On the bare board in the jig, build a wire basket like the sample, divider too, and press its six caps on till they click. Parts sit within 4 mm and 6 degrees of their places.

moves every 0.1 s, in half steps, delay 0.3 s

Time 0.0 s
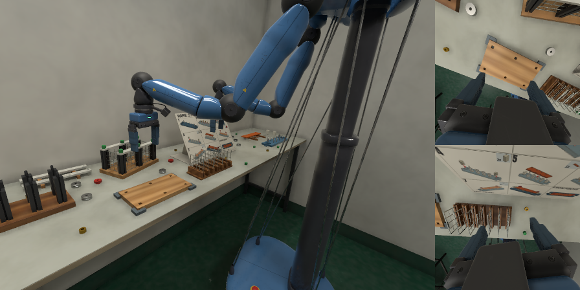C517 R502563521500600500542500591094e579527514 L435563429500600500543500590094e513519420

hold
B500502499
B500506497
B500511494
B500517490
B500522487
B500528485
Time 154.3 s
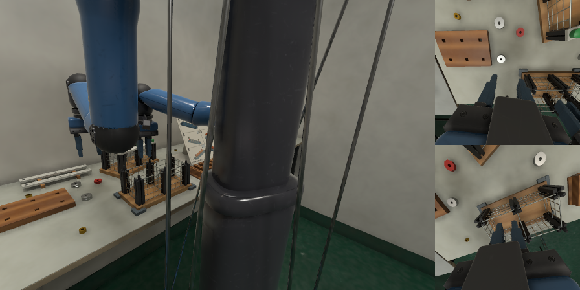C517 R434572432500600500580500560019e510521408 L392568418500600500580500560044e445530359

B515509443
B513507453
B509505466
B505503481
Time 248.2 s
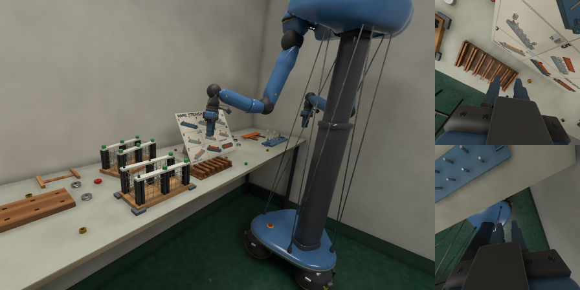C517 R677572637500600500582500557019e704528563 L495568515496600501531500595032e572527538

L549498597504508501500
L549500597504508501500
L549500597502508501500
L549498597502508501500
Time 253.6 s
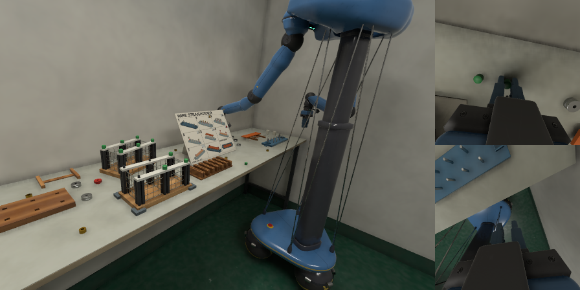C517 R677572637500600500582500557019e704528563 L504607638488599510565500576017e561515581

L547430460
L559434451
L565434448
L566436445
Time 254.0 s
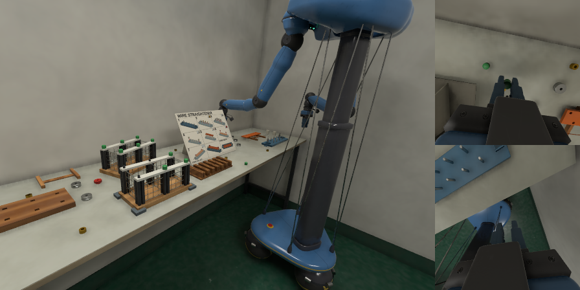C517 R677572637500600500582500557019e704528563 L509592634488599510565500576017e569521573

L568438445
L566444445
L566452445
L565468448
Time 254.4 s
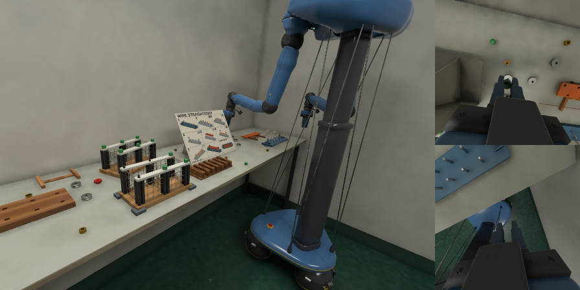C517 R677572637500600500582500557019e704528563 L523577623488599510565500576017e582528560

L563482448
L559492451
L553498457
L543500466
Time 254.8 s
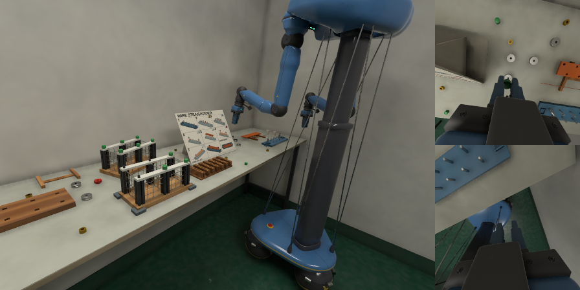C517 R677572637500600500582500557019e704528563 L537568611488599510565500576017e593530548

L532500473
L522500482
L512500491
L505502495
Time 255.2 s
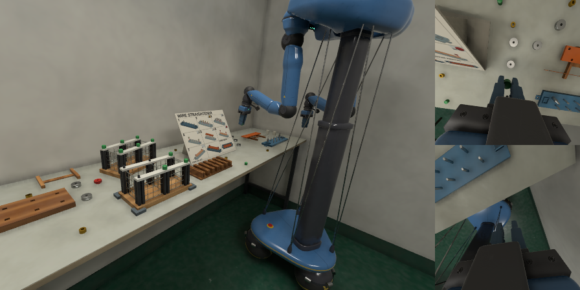C517 R677572637500600500582500557019e704528563 L548567602488599510565500576017e602529537

hold
L500500500
hold
hold
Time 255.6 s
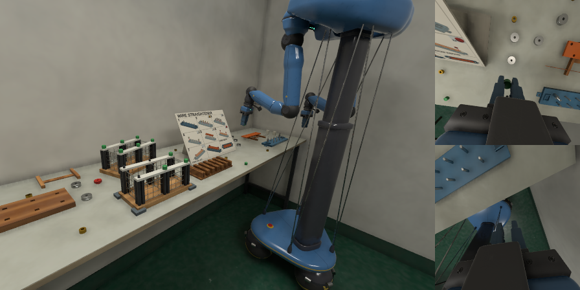C517 R677572637500600500582500557019e704528563 L550568600488599510565500576017e605529533

B500501505
B501503513
B501506522
B501508531
B501511540
B502513548
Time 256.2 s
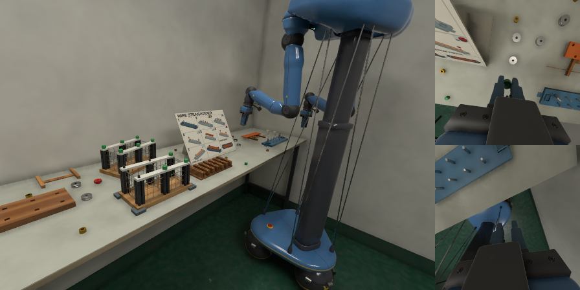C517 R675572637500600500581500558019e703528564 L549568598488599510563500577017e605529532

B502515555
B502516561
B502517567
B502519572
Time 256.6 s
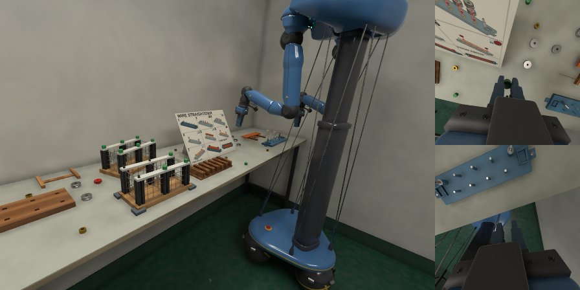C517 R659572638500600500574500567019e696528568 L538568584487599508554500584017e602529525

B502520576
B502521578
B501521579
B501521579
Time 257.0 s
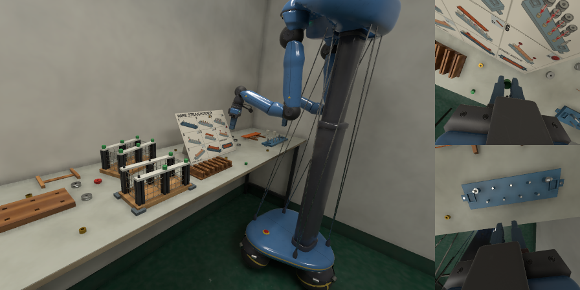C517 R633572636500600500559500581019e682528574 L525568558485599505535500594017e599529513

B502521579
B502520578
B502519575
B502518570
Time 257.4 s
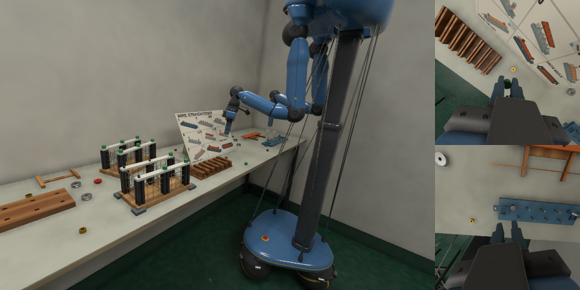C517 R602572625500600500537500593019e666528578 L517568524485599502512500599017e599529498

B502517565
B502516559
B502514552
B501512545
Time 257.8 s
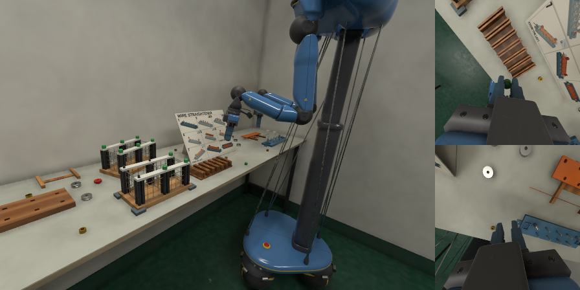C517 R577572609500600500515500599019e649528577 L516568491485599498489500599017e603529485

B501509536
B501507528
B501505519
B500503509
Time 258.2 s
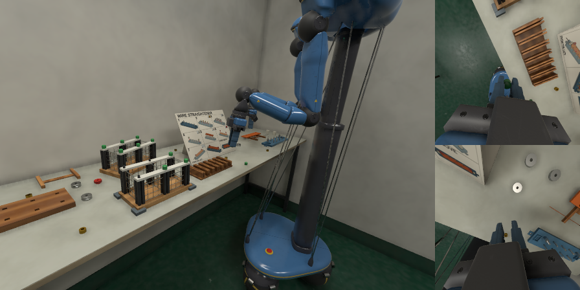C517 R562572595500600500500500600019e638528574 L520568469485599496474500597017e607529476

hold
hold
R499500502500500500513
R487500514500498500500
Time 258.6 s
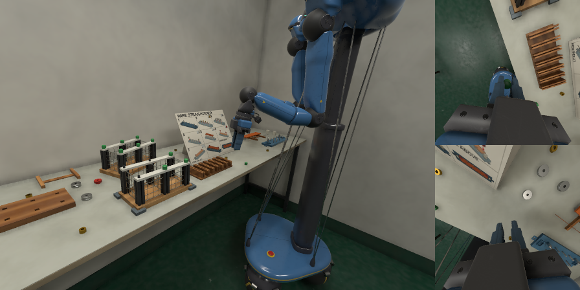C517 R556572587500600500493500600019e634528573 L524568459486599495467500594017e609529473

R470500529499496502500
R447500549499494504500
R429500569499490504500
R421500577500490506500
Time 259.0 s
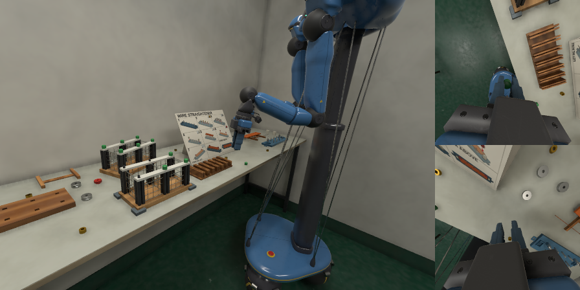C517 R555572589500600500492500600019e632528573 L524568459485599495467500594017e609529473

R420502579500490506500
R423510575500490506500
R426518572500490506500
R431530566500492506500
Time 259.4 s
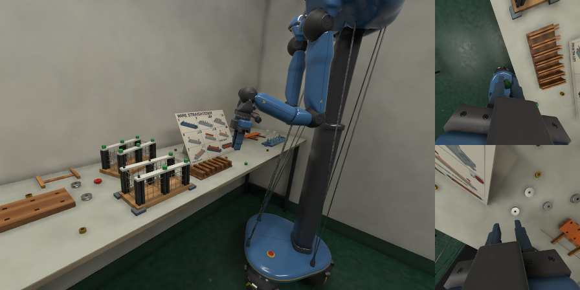C517 R543572600497600499487501599032e617530576 L524568459485599495467500594017e609529473

R432540562500492506500
R432546555500492506500
R431546545500492506500
R431546535502492506500
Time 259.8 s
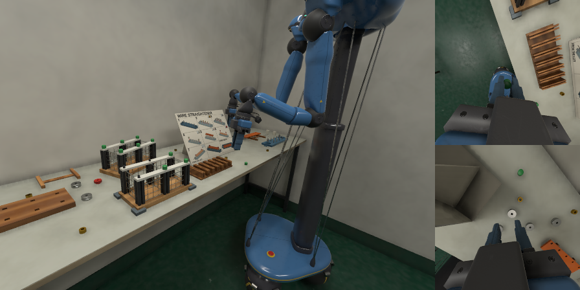C517 R524576618492600497479501598032e600529584 L524568459485599495467500594017e609529473

R430544525502492506500
R431540512500494506500
R433536505500494506500
R449528501
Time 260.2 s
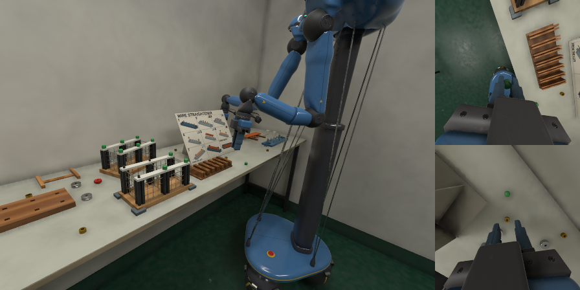C517 R509587629489599496473501596032e586524593 L524568459485599495467500594017e609529473

R468516498501498502500
R485508498501498502500
hold
hold
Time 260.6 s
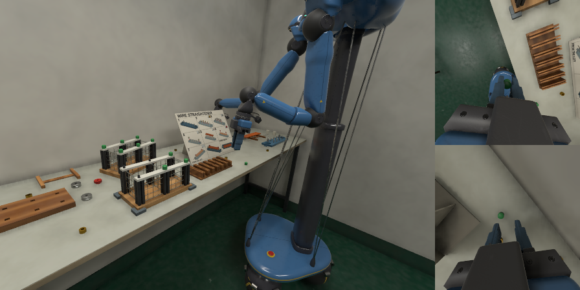C517 R496595631486599494468501595032e573517599 L524568459486599495467500594017e609529473

hold
hold
hold
hold
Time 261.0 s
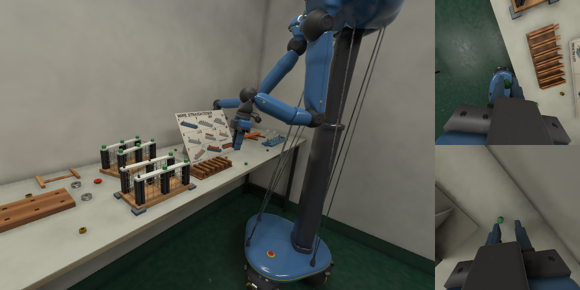C517 R494596631485599495468500595032e571516599 L524568459486599495467500594017e609529473

hold
R499500498
hold
hold
hold
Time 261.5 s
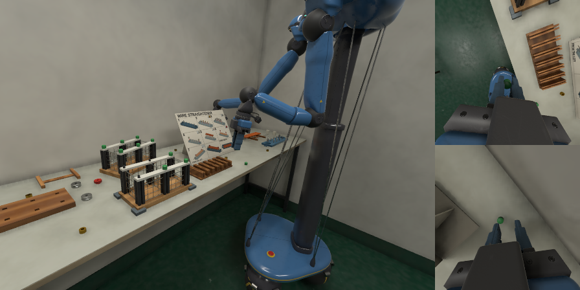C517 R494596631485599495468500595032e571516599 L524568459486599495467500594017e609529473

R500500494
R501500487
R501502481
R502506477
R501520481
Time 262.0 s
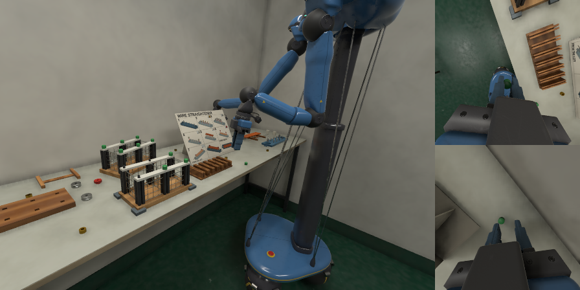C517 R493596630485599495468500595032e571516599 L524568459486599495467500594017e609529473

R501534487
R500542494
R500544500
R499534502
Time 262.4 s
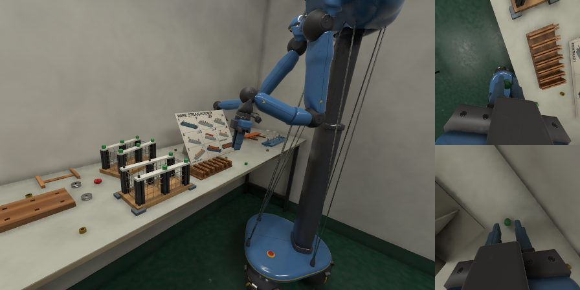C517 R494598626485599495468500595032e572517597 L524568459485599495467500594017e609529473

R500520500500500500468
R502510499
R500504500
R500500500
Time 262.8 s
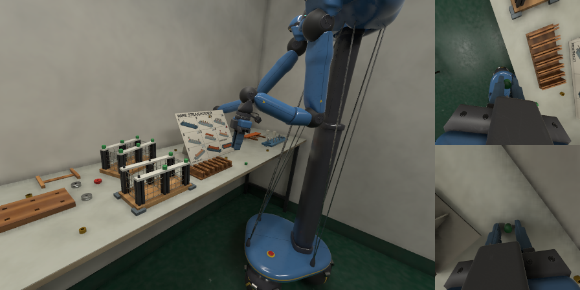C517 R494608625485599494468500595032e568514598 L524568459486599495467500594017e609529473

hold
hold
hold
hold
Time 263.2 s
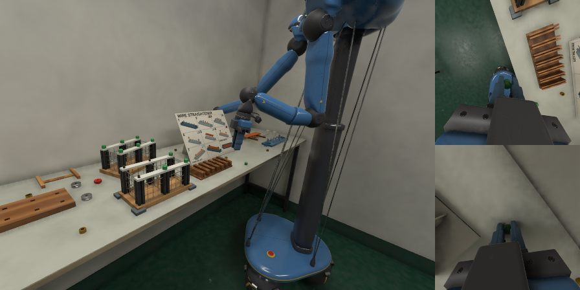C517 R494609625485599495468500595017e567513599 L524568459486599495467500594017e609529473

hold
R500486500
R502468499
R504450501
R513438503
R529438507
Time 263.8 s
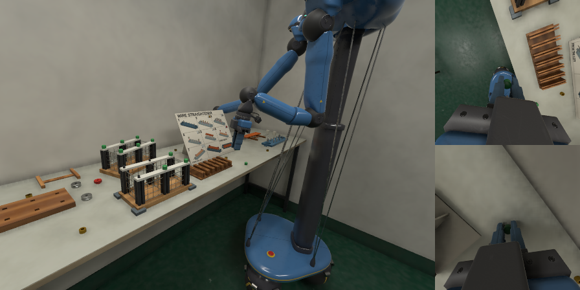C517 R494606625485599495468500595017e567514598 L524568459486599495467500594017e609529473

R546446508
R558452507
R563454502
R566452491
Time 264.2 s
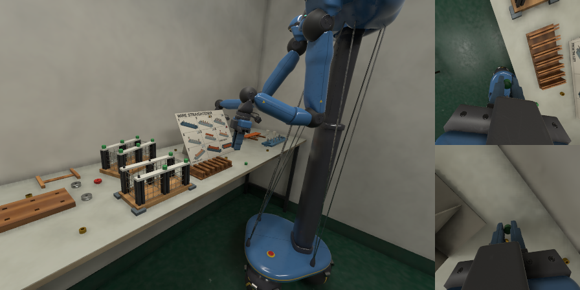C517 R498594626485599495467500595017e576519595 L524568459486599495467500594017e609529473

R569448479
R572446466
R573444456
R571448450
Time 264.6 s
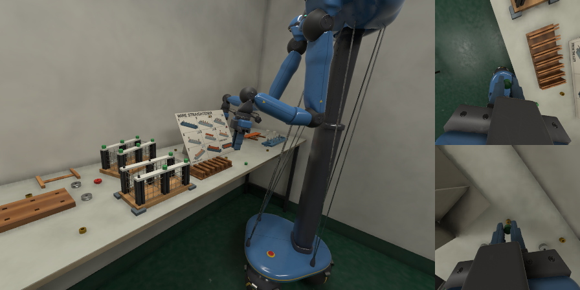C517 R512583626485599495468500595017e589525591 L524568459486599495467500594017e609529473

R571456448
R571470450499500498500
R568482451
R562492454
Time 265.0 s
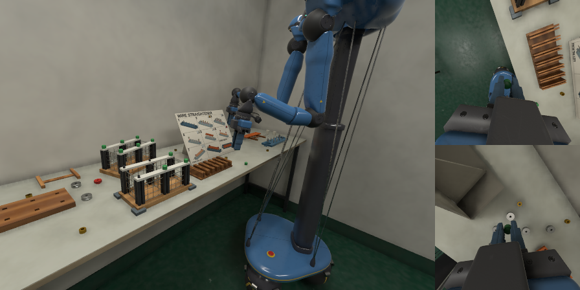C517 R528571616485599495468500595017e604529582 L524568459486599495467500594017e609529473

R556498460
R545502467
R535502474
R523500484
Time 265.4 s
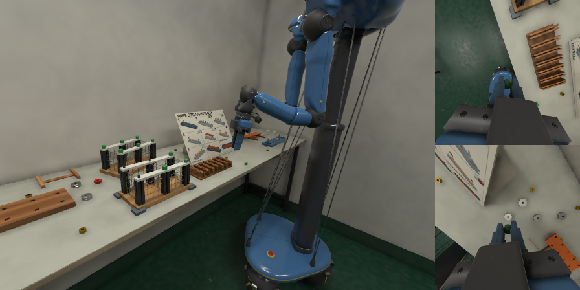C517 R542567606485599495468500595017e618530575 L524568459486599495467500594017e609529473

R514500490
hold
hold
R500498500
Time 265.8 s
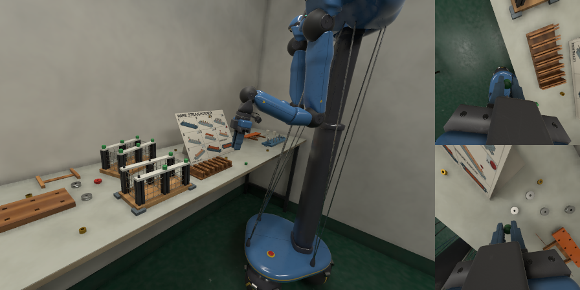C517 R549567601485599495468500595017e627529570 L524568459485599495467500594017e609529473

hold
hold
R500500500 B500503501
B502509501
B503516500
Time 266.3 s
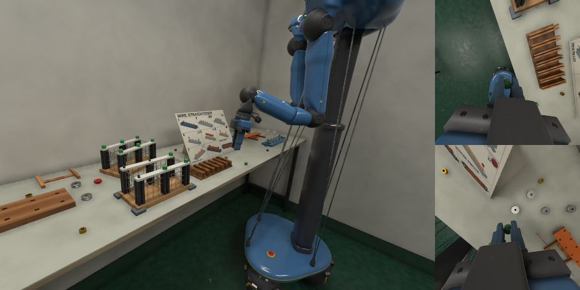C517 R549567600485599495468500595017e628529570 L524568459486599495467500594017e609529473

B504522500
B505528500
B506534500
B507539500
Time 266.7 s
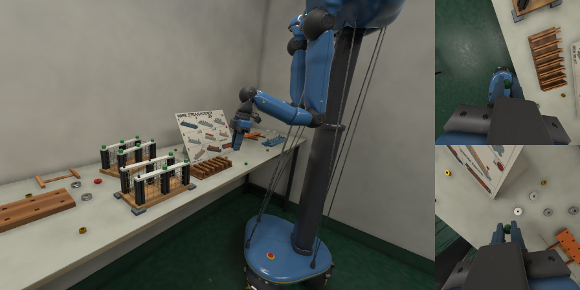C517 R548568598485599494467501595017e627529567 L523567456485599494467501594017e608529469

B508543500
B509548500
B509552500
B510556500
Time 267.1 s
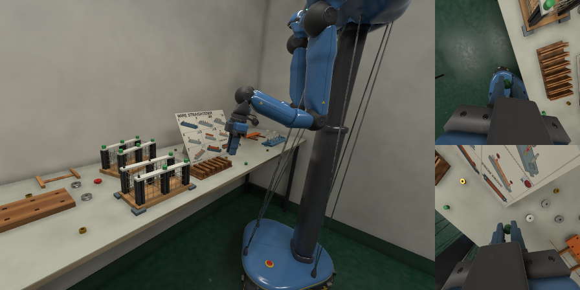C517 R542568581485599495467500595017e622529553 L517568439485599495467500594017e603529455

B511559500
B512561500
B512563500
B511565500
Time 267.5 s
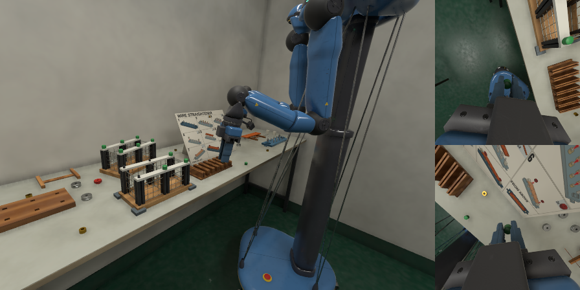C517 R534568562485599495467500595017e613529531 L509568420485599494467500594017e594529434

B511565500
B512565500
B512564500
B511563500
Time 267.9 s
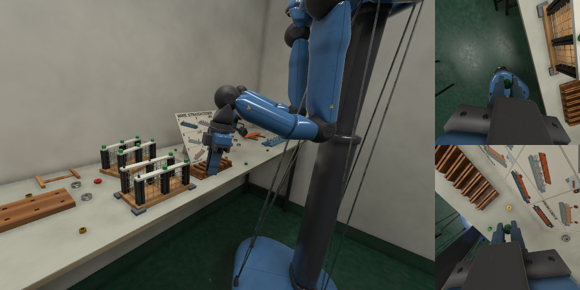C517 R524568535485599495467500595017e603529505 L499568394486599495467500594017e584529407

B511561500
B511558500
B510555500
B509552500
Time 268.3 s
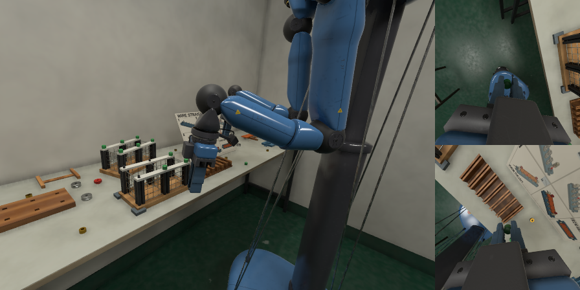C517 R512567504485599495467500595017e593529478 L487568363486599495467500594017e574529380

B509548500
B508543500
B507538500
B506532501
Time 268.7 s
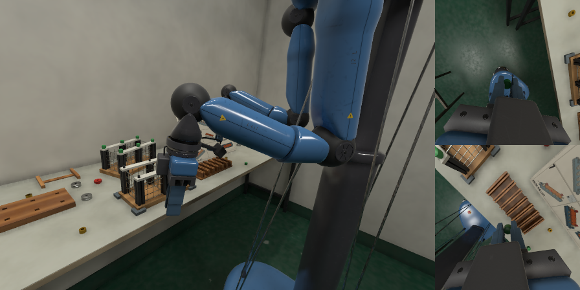C517 R504567482485599495467500595017e584529454 L478568340486599495467500594017e565529357

B505527501
B504521500
B503514499
B501508500
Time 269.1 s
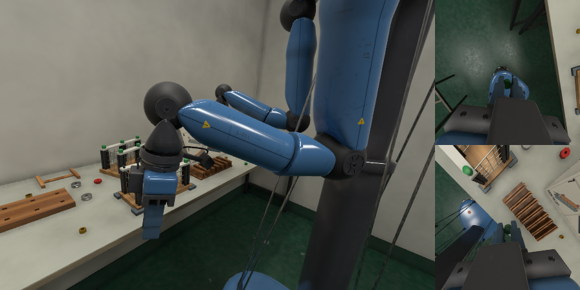C517 R497567466486599495467500594017e577529438 L472568325486599495467500594017e558529340

hold
hold
hold
hold
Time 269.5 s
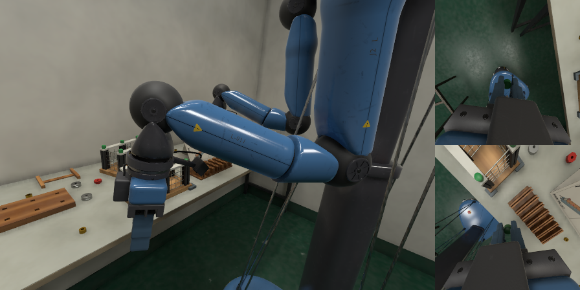C517 R495567461486599495467500595017e575529431 L470568319486599495467500594017e556529334

hold
hold
L492500517500504500500
L484500540500508500500
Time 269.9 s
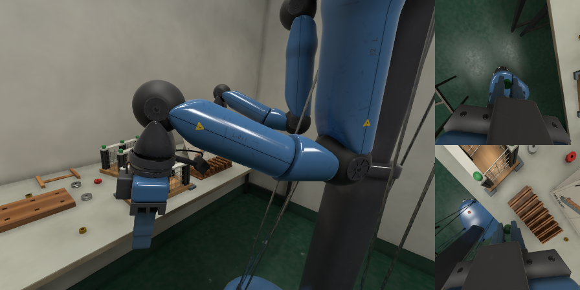C517 R496568462485599495467500595017e575529431 L471568320485599495467500594017e556529334

L470498566500512500500
L461498587500516500500
L455500597502518499500
L452500600502518499500
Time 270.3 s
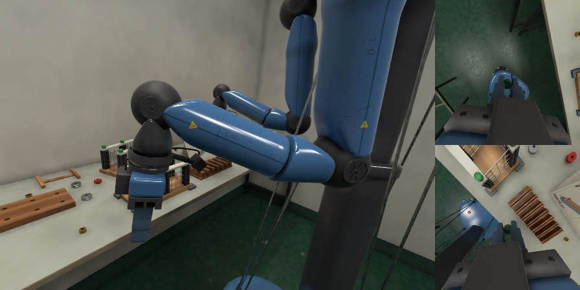C517 R496567461485599495467500595017e575529431 L468568326485599495470501596017e555529333

L453500602502518501500
L455500601502520501500
L457498601502520499500
L455498601502518499500
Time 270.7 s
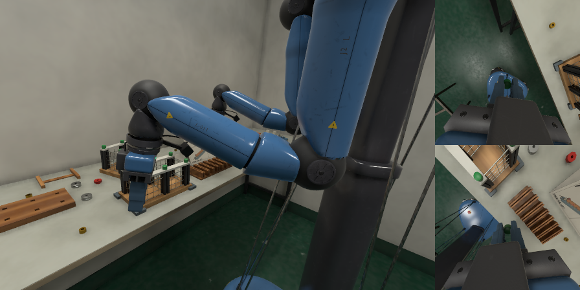C517 R496567461485599495467500595017e575529431 L458568347485599496483501599017e544530331

L453498602502518501500
L454498599502520501500
L455498597502520499500
L457500594500518500500
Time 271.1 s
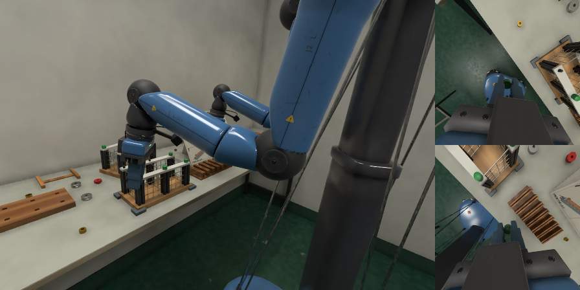C517 R496567461485599495467500595017e575529431 L448568369485599499498501600017e530529337

L460500583501516502500
L467502569502514501500
L477504552502510499500
L485504537500506500500
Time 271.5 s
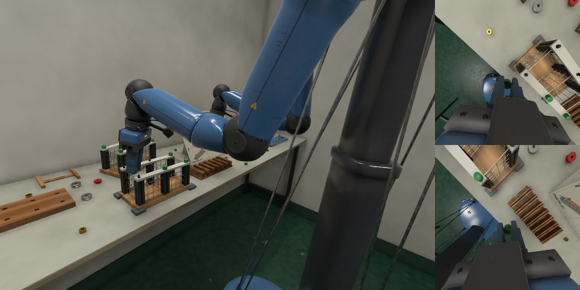C517 R496567461485599495467500595017e575529431 L439568391485599501512501599017e516525347

L491506521
L496508507502502501500
L498506501
L500504500500500500500
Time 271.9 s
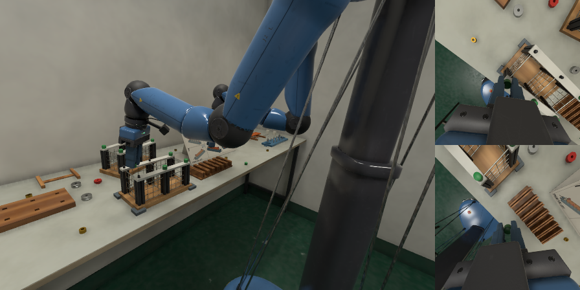C517 R496568461485599495467500595017e575529431 L434569401485599502518500598017e508521354

hold
L500500500
hold
hold
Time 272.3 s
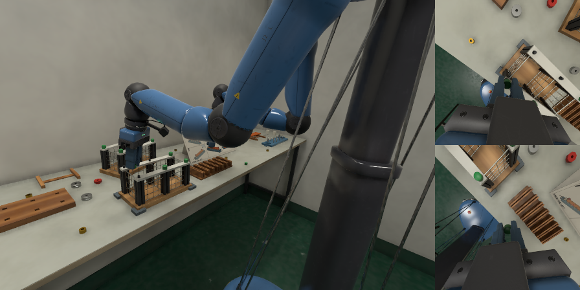C517 R496567461485599495467500595017e575529431 L434570402485599503519500598017e508521355

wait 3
L504498499
L506498500
L510500499
L514500498
L514498498
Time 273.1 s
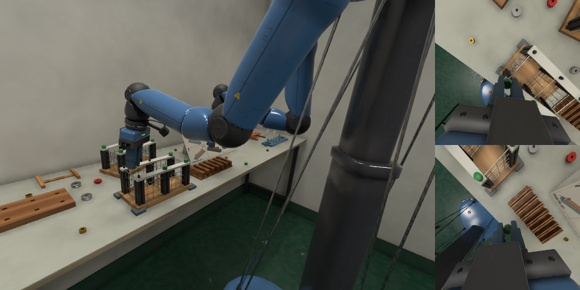C517 R496567461485599495467500595017e575529431 L434570401485599503519500598017e508521354

L513498501
L508498500
L504500501
L502500499
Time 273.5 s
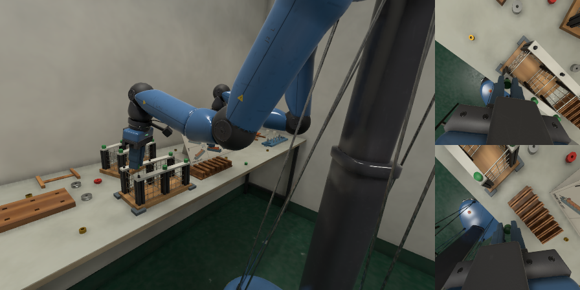C517 R496567461485599495467500595017e575529431 L436570401485599503519500598017e510522354

hold
hold
hold
hold
L501504502
